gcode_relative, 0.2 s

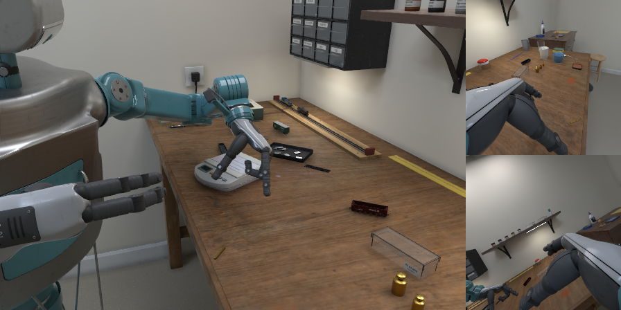R 484 -120 1046, -4 98 -20, 97 8 23, 96, tips 15 -12 123, 21 106 124, 4 106 125. L 482 230 892, -8 -59 -80, -99 -1 11, 72, tips 15 12 123, 16 -106 124, 6 -44 74. Camera 799 -420 1255, -42 82 -38, 89 46 -1

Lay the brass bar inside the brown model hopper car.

T2 G91 G1 X5.1 Y-21.5 Z-1.4 A0.8 B0.1 C-0.9 S71.5
